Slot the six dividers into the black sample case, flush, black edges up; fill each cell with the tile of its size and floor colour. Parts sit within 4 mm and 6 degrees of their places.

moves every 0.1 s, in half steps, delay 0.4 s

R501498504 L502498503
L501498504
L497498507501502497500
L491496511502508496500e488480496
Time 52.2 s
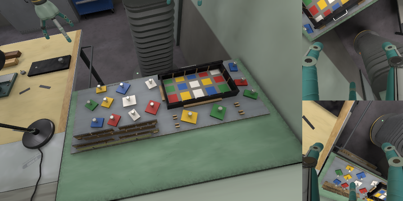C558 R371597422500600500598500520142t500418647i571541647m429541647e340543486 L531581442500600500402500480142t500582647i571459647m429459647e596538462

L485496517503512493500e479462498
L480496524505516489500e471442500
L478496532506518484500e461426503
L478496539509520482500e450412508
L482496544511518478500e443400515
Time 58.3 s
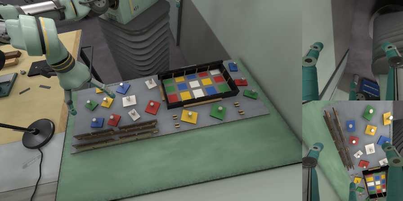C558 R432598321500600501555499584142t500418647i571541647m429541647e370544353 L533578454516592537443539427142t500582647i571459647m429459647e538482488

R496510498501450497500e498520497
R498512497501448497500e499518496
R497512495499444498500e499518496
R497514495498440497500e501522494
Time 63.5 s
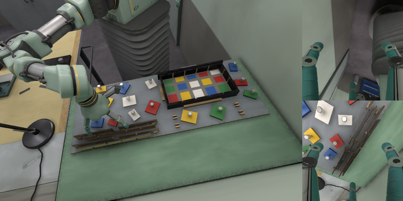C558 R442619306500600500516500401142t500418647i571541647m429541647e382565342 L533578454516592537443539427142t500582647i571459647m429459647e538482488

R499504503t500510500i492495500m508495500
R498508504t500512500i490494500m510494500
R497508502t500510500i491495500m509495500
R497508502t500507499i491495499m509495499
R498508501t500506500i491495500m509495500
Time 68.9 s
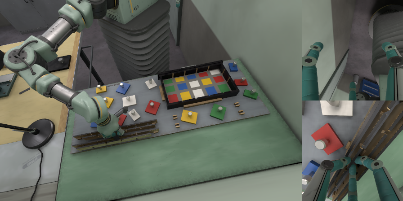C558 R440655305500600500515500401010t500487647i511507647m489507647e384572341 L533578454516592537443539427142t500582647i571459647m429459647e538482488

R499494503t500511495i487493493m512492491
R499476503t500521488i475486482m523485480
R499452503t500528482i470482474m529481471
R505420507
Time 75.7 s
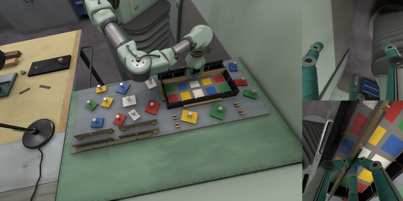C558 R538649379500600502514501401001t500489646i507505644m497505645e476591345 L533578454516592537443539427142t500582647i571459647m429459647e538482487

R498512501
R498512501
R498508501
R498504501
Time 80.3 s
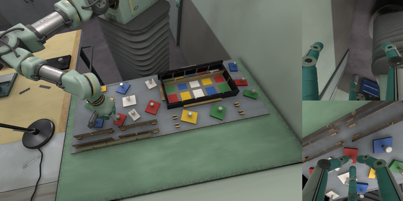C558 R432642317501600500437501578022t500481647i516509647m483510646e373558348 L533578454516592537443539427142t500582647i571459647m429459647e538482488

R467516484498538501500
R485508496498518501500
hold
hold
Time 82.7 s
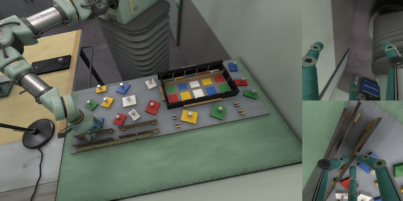C558 R414653307500600500483500599021t500482647i516509647m484510646e372556349 L533578454516592537443539427142t500582647i571459647m429459647e538482488

Rt500500499i500500499m505498500
Ri501500499m505497500
Rm505496499
R499494503m505496499
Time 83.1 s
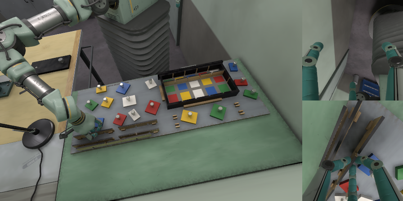C558 R414655307500600500483500599010t500488648i511507647m488507647e372557349 L533578454516592537443539427142t500582647i571459647m429459647e538482488

R499476503t500505498i495496497m507495496
R501452504t500516492i482489489m518488487
R506422505t500525485i472484478m527483475
R515404511500496500500t500527482i472484476m528481473
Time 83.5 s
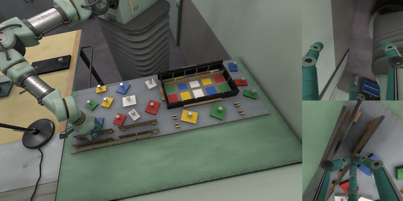C558 R414655307500600500483500599009t500486647i512507646m492506647e372557349 L533578454516592537443539427142t500582647i571459647m429459647e538482488

R549416525500486500500m528482473
R586446543502476499500t500526483
R613474555502468499500i474484477
R623490559500466500500
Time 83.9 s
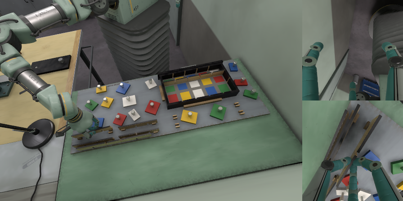C558 R415645307500600500483500599001t500489646i506505644m496505645e371551351 L533578454516592537443539427142t500582647i571459647m429459647e538482488

R624494560500464500500m528481473
R624498560500464500500e554642463
R625496562500464500500
R628496562500464500500
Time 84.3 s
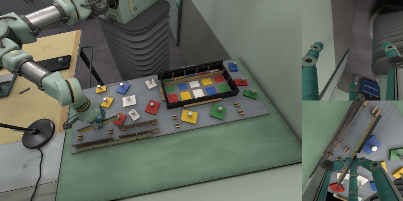C558 R431638315500600500467500594001t500489646i506505644m496505645e373557348 L533578454516592537443539427142t500582647i571459647m429459647e538482488

R629494564500464500500
R628496562500464500500
R628496562500464500500
R627496561500464500500
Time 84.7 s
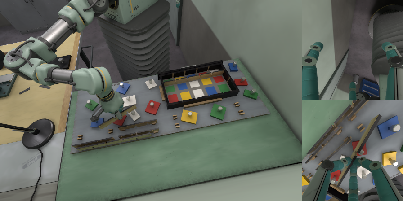C558 R452638324500600500448500586001t500489646i506505644m496505645e384580342 L533578454516592537443539427142t500582647i571459647m429459647e538482488

R626496564502462499500e632520473
R625496562502464499500e631500475
R625496562500464500500e635486480
R625496562499464498500e637484488
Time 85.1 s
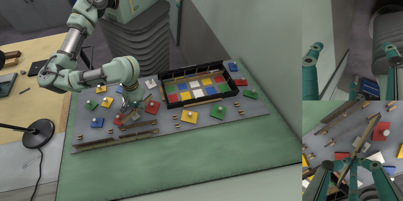C558 R474638334500600501431499573001t500489646i506505644m496505645e405591335 L533578454516592537443539427142t500582647i571459647m429459647e538482488

R625496562499464498500
R625496562501464497500
R625496562502464499500e637486515
R625496562500464500500
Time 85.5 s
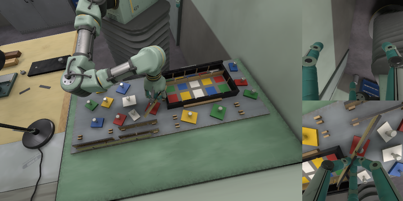C558 R495638344499600501418499557001t500489646i506505644m496505645e427590332 L533578454516592537443539427142t500582647i571459647m429459647e538482487

R625496562499462498500
R625496562499462498500
R625496562499464498500
R625496562499464498500
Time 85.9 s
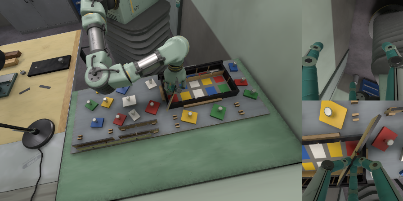C558 R516638353499600501407499538001t500489646i506505644m496505645e450588333 L533578454516592537443539427142t500582647i571459647m429459647e538482488

R625496562501464497500
R625496562501464497500
R621498560501464497500
R615502557499464498500
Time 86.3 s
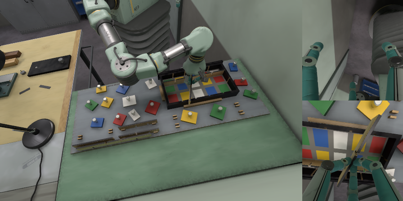C558 R538638363499600501401499517001t500489646i506505644m496505645e472585341 L533578454516592537443539427142t500582647i571459647m429459647e538482488

R592510546499468498500
R567516534499472498500
R536512517501482497500
R513506508
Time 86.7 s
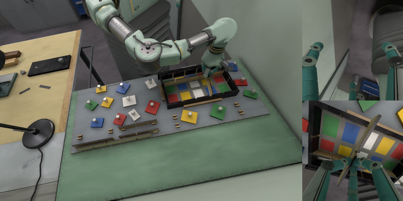C558 R559638373499600502400499496001t500489646i506505644m496505645e491582354 L533578454516592537443539427142t500582647i571459647m429459647e538482488

hold
hold
hold
hold
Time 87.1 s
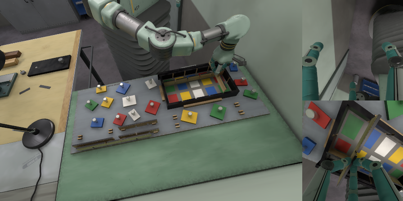C558 R568641377499600501401500483001t500489646i506505644m496505645e499581362 L534578454516592536443539427142t500582647i571459647m429459647e538482488

hold
hold
Re502508506
R494498499
hold
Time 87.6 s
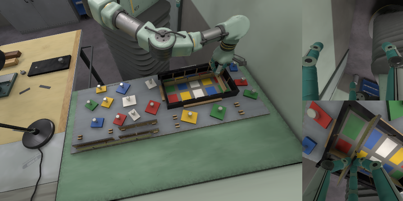C558 R568641377500600502401500483001t500489646i506505644m496505645e499581361 L533578454516592536443539427142t500582647i571459647m429459647e538482488

R497498499
hold
hold
R498496501498500501500
R497500502494502499500
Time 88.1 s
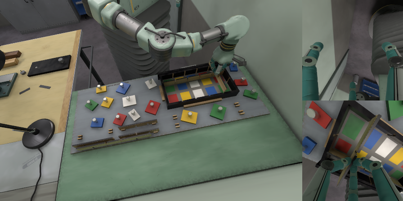C558 R568641377500600502401500483001t500489646i506505644m496505645e498582362 L533578454516592536443539427142t500582647i571459647m429459647e538482487

R496506505489504495500
R497510507487506495500
R496512505e501500502
R497510502e504496502
R498506501e505496504
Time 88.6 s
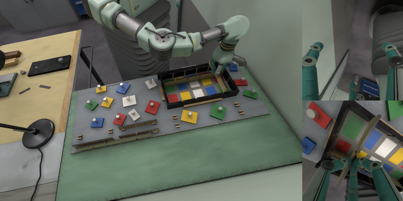C558 R568641377500600500401500484001t500489646i506505644m496505645e499582362 L533578454516592537443539427142t500582647i571459647m429459647e538482487

hold
hold
R496498501
hold
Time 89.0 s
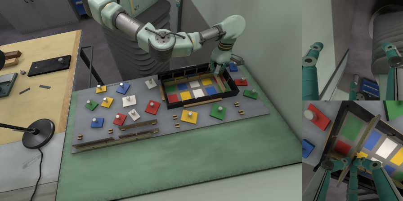C558 R568644377502600495401501486001t500489646i506505644m496505645e499583362 L533578454516592536443539427142t500582647i571459647m429459647e538482488

R493498500499500498500
R494500499
R496502498497500499500
R499502498497500499500
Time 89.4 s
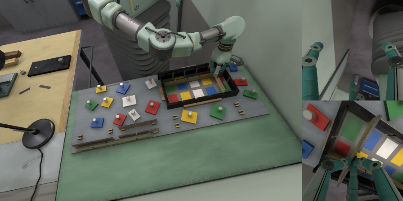C558 R568644377502600495401501486001t500489646i506505644m496505645e498582362 L533578454516592536443539427142t500582647i571459647m429459647e538482488

R501502502497500499500
R502502503
hold
R498504501497500499500
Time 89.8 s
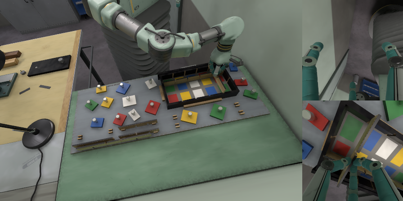C558 R567645377502600494401501486001t500489646i506505644m496505645e498583361 L533578454516592536443539427142t500582647i571459647m429459647e538482488

R497506502
R495510503
R497510502
R496510501
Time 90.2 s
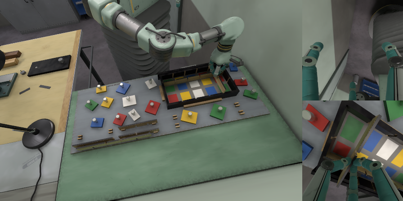C558 R568645377502600493401501486001t500489646i506505644m496505645e499583362 L533578454516592536443539427142t500582647i571459647m429459647e538482488

R497510499
R497510499
R498510501
R497510502
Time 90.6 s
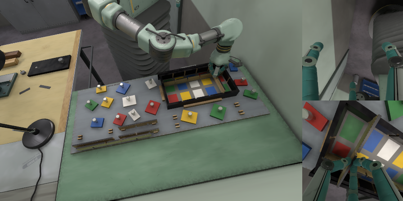C558 R568647377503600492401501486001t500489646i506505644m496505645e498584362 L533578454516592536443539427142t500582647i571459647m429459647e538482488

R497510502
R498512501
R498512501
R498512501
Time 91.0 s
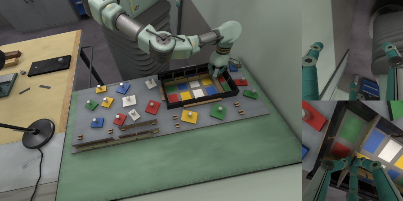C558 R568650377502600492401501486001t500489646i506505644m496505645e498586363 L533578454516592536443539427142t500582647i571459647m429459647e538482488

R496510501
hold
hold
R498498501
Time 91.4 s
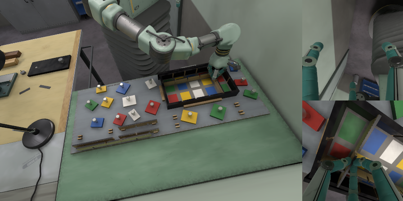C558 R568652377502600492401501486001t500489646i506505644m496505645e498587363 L533578454516592536443539427142t500582647i571459647m429459647e538482488

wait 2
Rt500524485i475484479m527482475
Rt500512494i487492491m514490490
Rt500499500i499500500m500500501
Rt500498500i501501500m499501500
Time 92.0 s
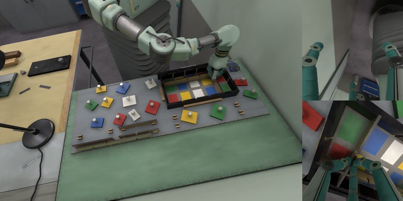C558 R568653377503600492401501486001t500489646i506505644m496505645e498588363 L533578454516592536443539427142t500582647i571459647m429459647e538482488

Rt500498500i502501500m498501500
Rt500497499i503501499m497501499
Ri501501499
hold
Rt500501500
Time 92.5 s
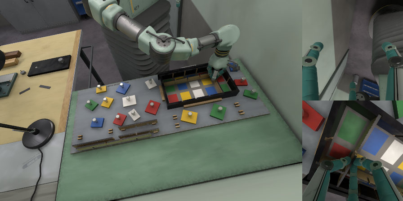C558 R568653377503600492401501486006t500486646i508506645m495506646e498588363 L533578454516592536443539427142t500582647i571459647m429459647e538482487

R497480499500498500500
R496456501500496500500t500502500i500499500
R478436486498486501500t500501500i501500501m497501500
R452434465499472503500t500499501i503500502m495502501
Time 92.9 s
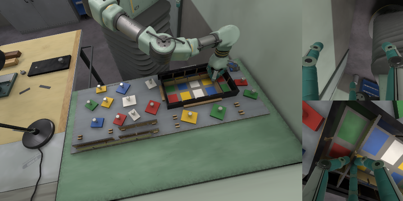C558 R568653377502600492401501486009t500484645i509507644m493507645e498588363 L533578454516592536443539427142t500582647i571459647m429459647e538482488

R423446441499462503500i503501502m495501501
R404468428499456503500i503501502
R396484423501454502500t500499500m498500500
R392492421502454503500i502501501m498500500e399496424
